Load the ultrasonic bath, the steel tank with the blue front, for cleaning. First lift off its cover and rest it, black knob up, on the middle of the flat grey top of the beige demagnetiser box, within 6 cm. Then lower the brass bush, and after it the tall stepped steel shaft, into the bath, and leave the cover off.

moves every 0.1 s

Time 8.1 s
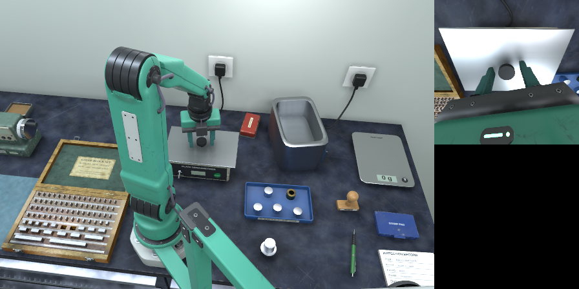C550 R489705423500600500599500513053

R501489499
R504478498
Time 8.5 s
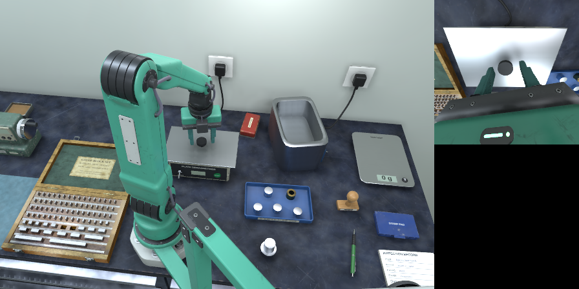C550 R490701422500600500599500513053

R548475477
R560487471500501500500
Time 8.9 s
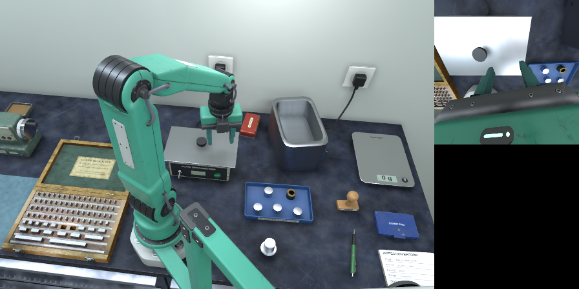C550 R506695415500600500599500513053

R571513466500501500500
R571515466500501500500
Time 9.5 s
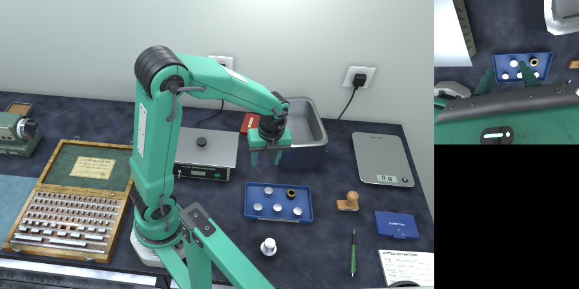C550 R539702400500600500599500511053

R561536471
R553542474
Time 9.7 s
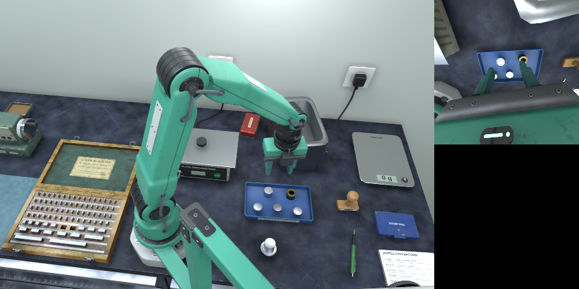C550 R549706396499600500599501511053

R538541482500501499500
R523536489
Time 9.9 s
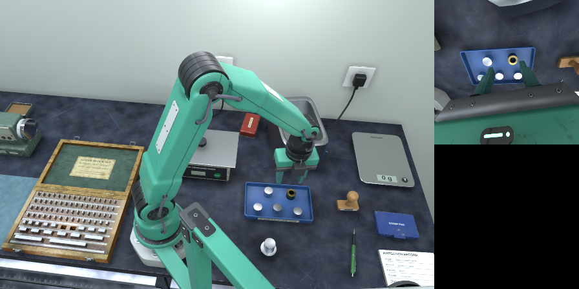C550 R556713393499600500599501510053

R511524495
hold
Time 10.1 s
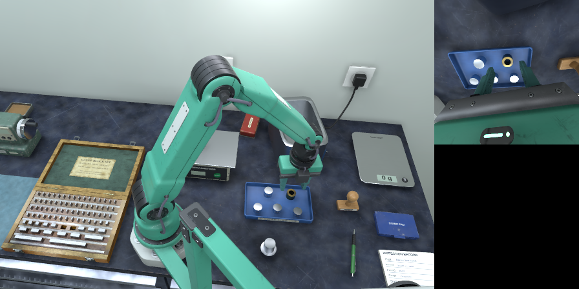C550 R558717391500600500600500510053

hold
hold
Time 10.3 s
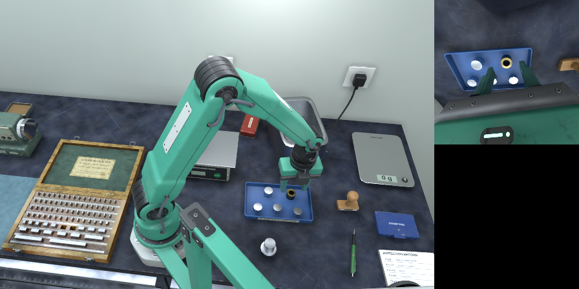C550 R558718391500600500600500510053

R500501500500500500500
hold
R500501500
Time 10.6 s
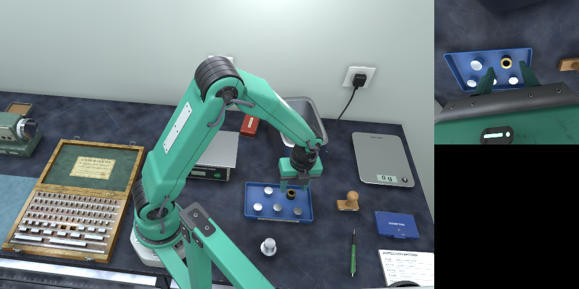C550 R558719391500600500600500510053

R500507500
R500513500
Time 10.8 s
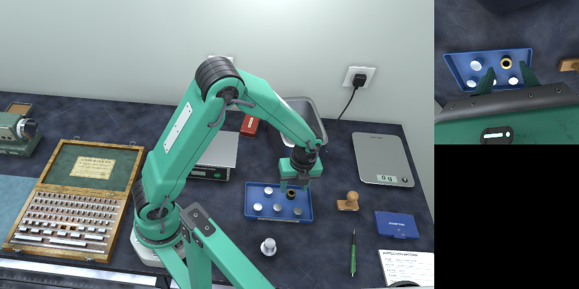C550 R559719391500600500600500510053

R500519500
R500521501
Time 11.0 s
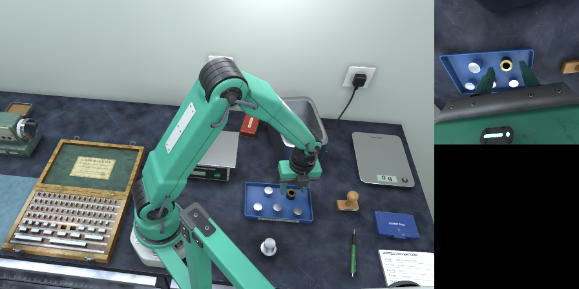C550 R559722391500600500600500510053

R500519501
R499516501
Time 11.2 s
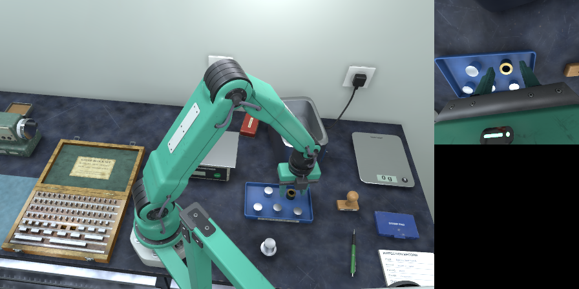C550 R559726392500600500600500510053

R499511500
hold
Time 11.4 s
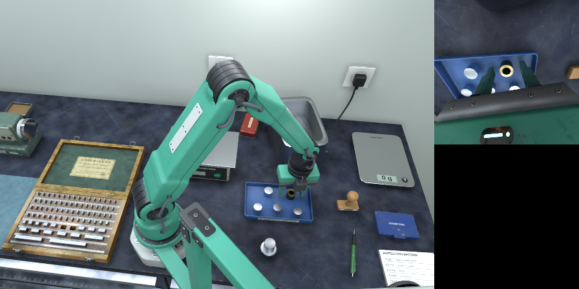C550 R558727392500600500600500510053

hold
hold
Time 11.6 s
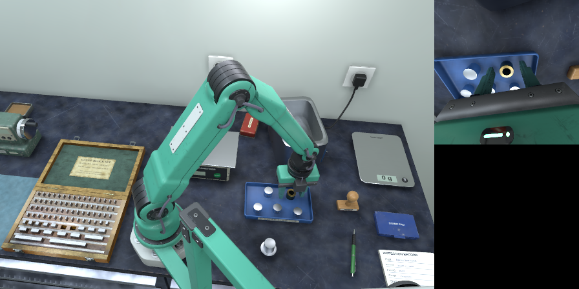C550 R558728391500600500600500510053

hold
R500500500500500500460
R500500500500500500460
R500500500500500500460
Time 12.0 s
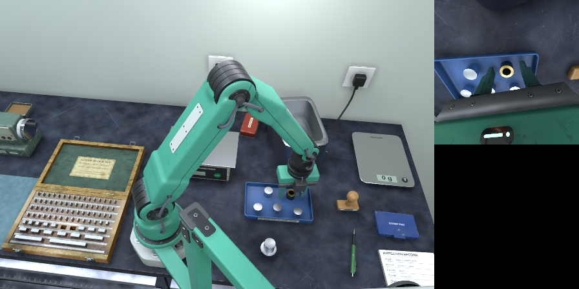C550 R558728391500600500600500510048

R500500500500500500460
R500500500500500500473
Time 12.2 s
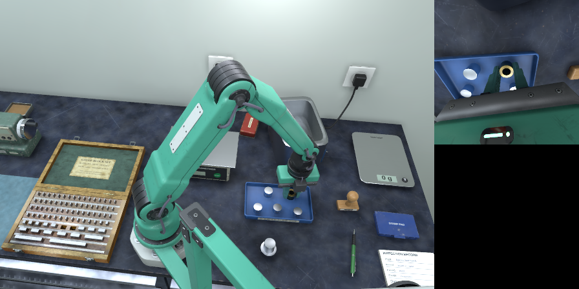C550 R558728391500600500600500510027

hold
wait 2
R500492500
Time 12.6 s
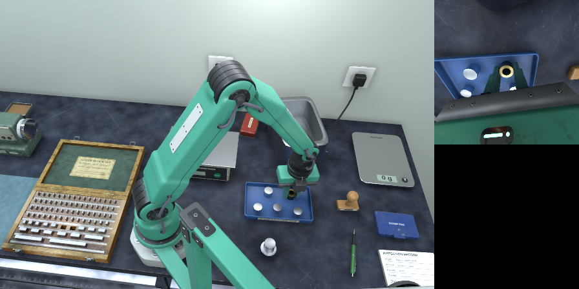C550 R558728391500600500600500510027

R500483501
R501467502
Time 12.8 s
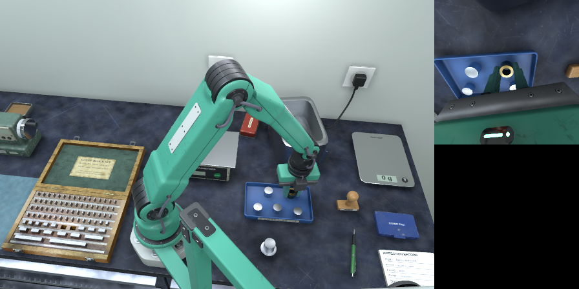C550 R558725392500600500600500510027

R501453504
R502441508
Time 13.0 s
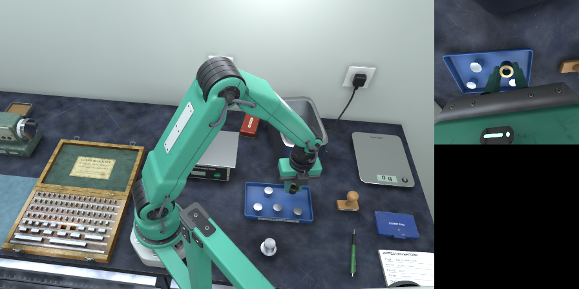C550 R558718392500600500600500510027

R502434514
R503433523
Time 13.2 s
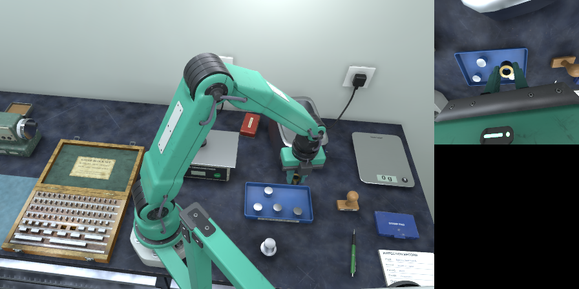C550 R559708394500600500600500510027

R504436533
R505444544
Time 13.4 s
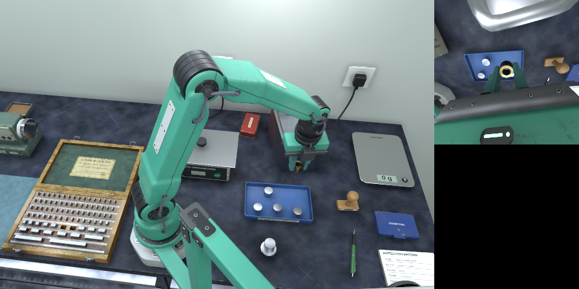C550 R559698399500600500600500510027

R506454554
R507467562
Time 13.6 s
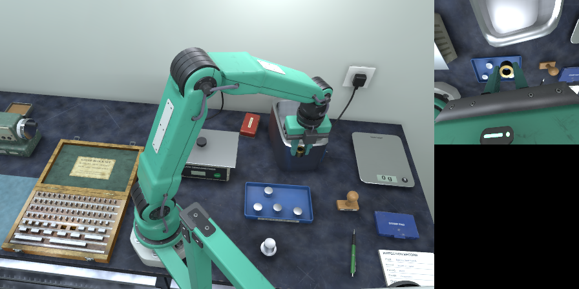C550 R560690408500600500600500510027

R508478568
R509488571
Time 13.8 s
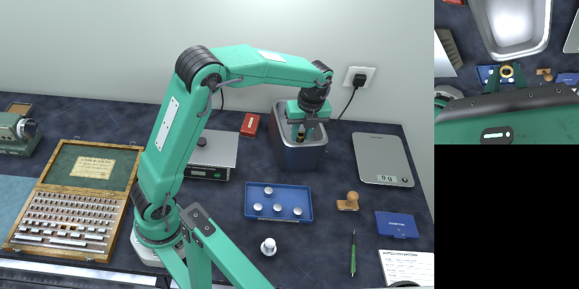C550 R561687418500600500600500510027

R509495573
R509502573
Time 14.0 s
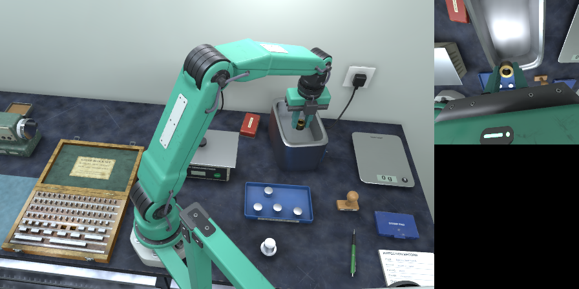C550 R563686429500600500600500510027

R509509572
R509520566
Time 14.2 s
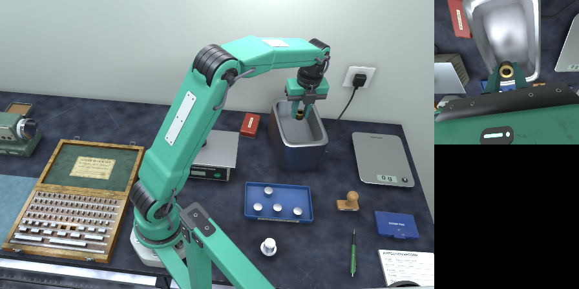C550 R564688440500600500600500510027

R507533557
R505548540
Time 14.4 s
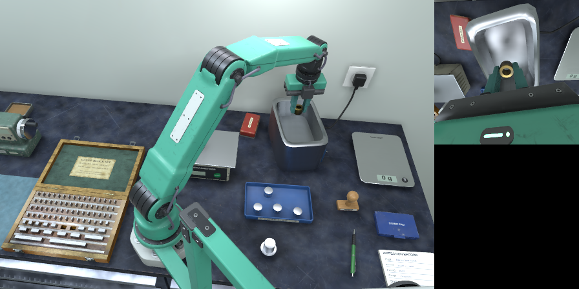C550 R565693449500600500600500510027

R503558523
R502557510
